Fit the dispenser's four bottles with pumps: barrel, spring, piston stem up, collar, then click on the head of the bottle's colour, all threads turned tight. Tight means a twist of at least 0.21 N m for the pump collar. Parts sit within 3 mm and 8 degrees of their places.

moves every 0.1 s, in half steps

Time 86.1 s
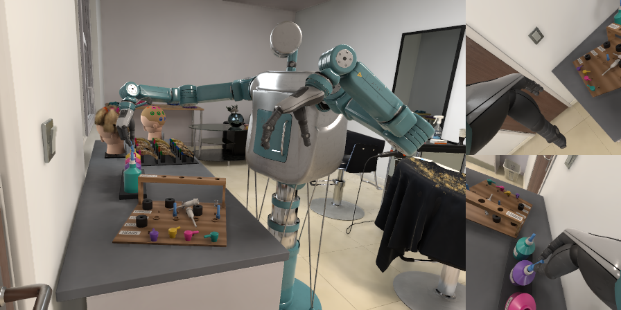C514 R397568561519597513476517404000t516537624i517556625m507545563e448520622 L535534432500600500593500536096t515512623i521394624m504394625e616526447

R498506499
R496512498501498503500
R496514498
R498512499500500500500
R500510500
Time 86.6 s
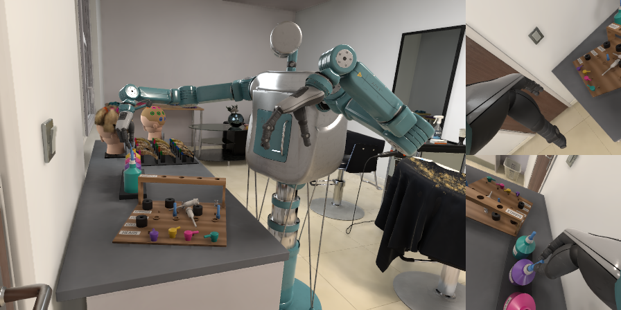C514 R397570561518598513477517404000t516537624i517556625m507545563e448521621 L535534432500600500593500536096t515512623i521394624m504394625e616526447

R501508498
R499506497
hold
R498502499
R498504499499500502500e500496504
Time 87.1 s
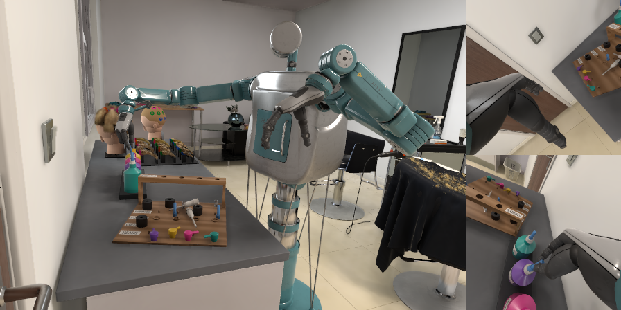C514 R396572560518598513477517404000t516537624i517556625m507545563e448521620 L535534432500600500593500536096t515512623i521394624m504394625e616526447

R503504504490500510500t503511496e505504541
R510504512480500521500
R514506517475500525500
R513508514476500523500
R508506506484500512500
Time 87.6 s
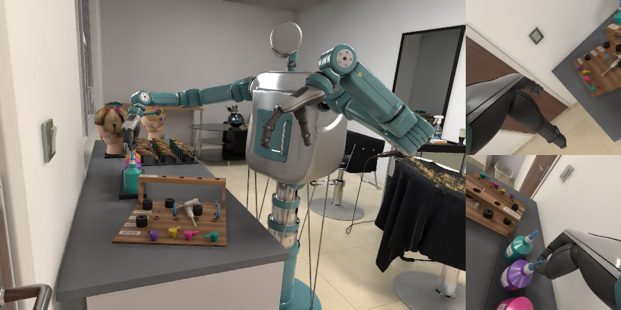C514 R398573562500600496475496403000t517537624i517556625m507545563e452524637 L535533432500600500593500536096t515512623i521394624m504394625e616526447

R504504502494500503500
hold
hold
R500506500
R500510500
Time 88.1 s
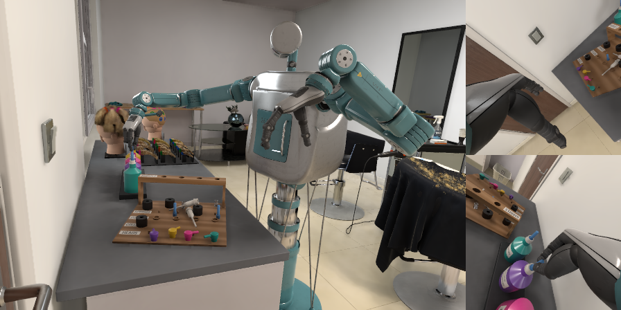C514 R399573562499600494475494403000t517537624i517556625m507545563e453525639 L535534432500600500593500536096t515512623i521394624m504394625e616526447

R500514500
R500514500t500511497i501489496
hold
hold
hold
R499504502t500508497i501492497
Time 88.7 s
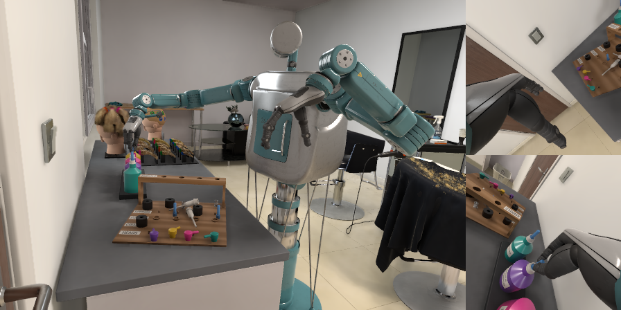C514 R399575562499600494475494403000t517537624i516556625m507545563e453525639 L535533432500600500593500536096t515512623i521394624m504394625e616526447

R499498502t500503499i500497499
R500484500t500499500i500501500
R502472501t500499500i500501500
R502470501t500498500i500502500
R500476500t500498500i500502500
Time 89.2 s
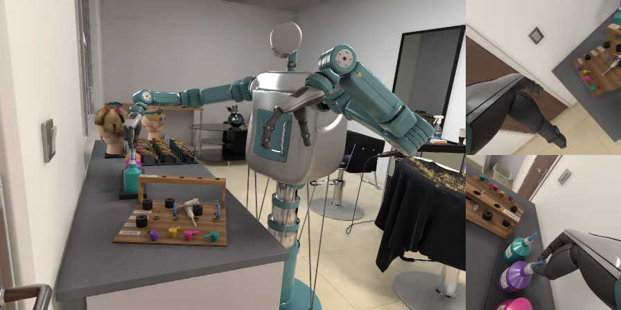C514 R399570563499600495475495403002t516535624i516558626m507545563e453524640 L535533432500600500593500536096t515512623i521394624m504394625e616526447

R500486500t501497500i500503500
Rt500498500m500500502
Rm500499505
Rt499499500i499501500m500499504
R501500498t499503500i500497500m500499509
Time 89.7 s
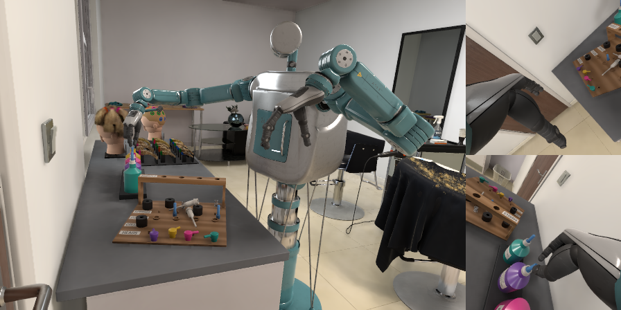C514 R399568563499600495476495403005t516532624i516561626m507544567e452523640 L535534432500600500593500536096t515512623i521394624m504394625e616526447

R502502496t499505500i500495500
R500504496t499505500i500495500
Rt500505500i501494500
R501504498t500505500i501494500
R500504500t500505500
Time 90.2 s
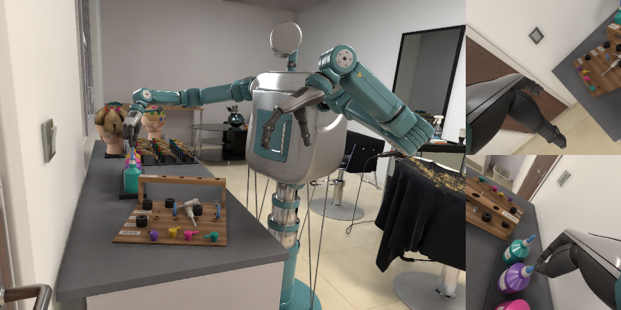C514 R399569562499600495475495403000t515538625i516555626m507543574e452524639 L535534432500600500593500536096t515512623i521394624m504394625e616526447

R500506500t500502499
R499510502t500505498i501493498m500500499
R499514502m500500497
R498518504t500507498i501491497
R496522503m500500497
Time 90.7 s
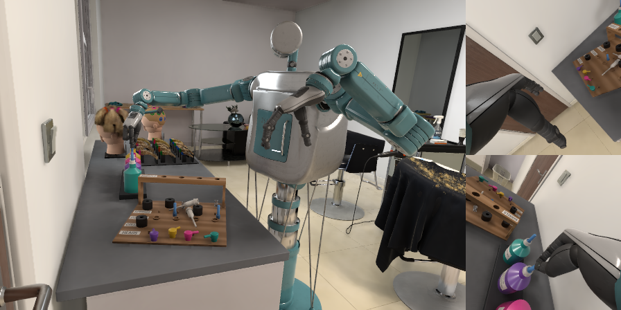C514 R399570562499600494475494403000t515541624i517552626m507543572e452524639 L535533432500600500593500536096t515512623i521394624m504394625e616526447

R496522503m500500497
hold
Rm500501498
hold
R498518504
R498502504
